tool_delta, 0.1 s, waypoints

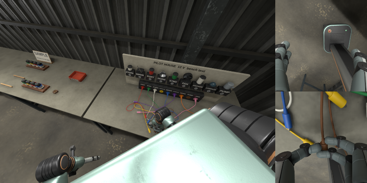R 135 758 192, -7 99 -13, 89 0 -46, 0, tips 0 -8 129, 12 14 134, -12 -2 124. L -302 667 -19, 1 100 0, 93 -1 36, 126, tips 0 75 145, 12 -74 147, -12 -74 147. Base. Head -26 53. Camera 799, 0 80 60, 100 0 0

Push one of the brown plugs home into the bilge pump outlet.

R496500472500500499500t500521483i500472482m500491496 L500500500500499500500 B500500500 E502499
